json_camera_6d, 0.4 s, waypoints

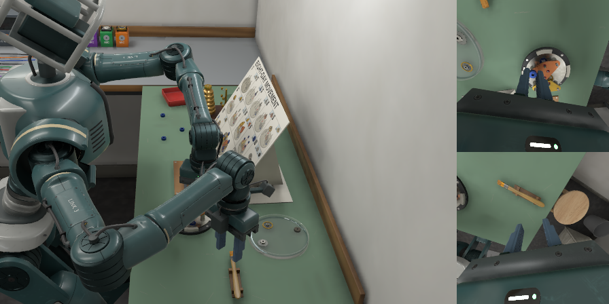R 2 208 1133, -5 83 55, 70 42 -57, 40. L -66 137 1365, -5 83 55, -96 -18 20, 15. Base. Camera 935, 5 -84 -55
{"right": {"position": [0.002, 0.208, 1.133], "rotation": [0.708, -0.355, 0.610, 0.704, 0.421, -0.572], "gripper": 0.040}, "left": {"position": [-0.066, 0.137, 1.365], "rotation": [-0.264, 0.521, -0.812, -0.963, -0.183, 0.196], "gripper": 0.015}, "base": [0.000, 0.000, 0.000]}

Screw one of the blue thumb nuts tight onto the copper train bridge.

{"right": {"position": [0.001, 0.207, 1.133], "rotation": [0.708, -0.355, 0.610, 0.704, 0.421, -0.572], "gripper": 0.040}, "left": {"position": [-0.066, 0.136, 1.373], "rotation": [-0.264, 0.511, -0.818, -0.963, -0.185, 0.195], "gripper": 0.007}, "base": [0.000, 0.000, 0.001]}
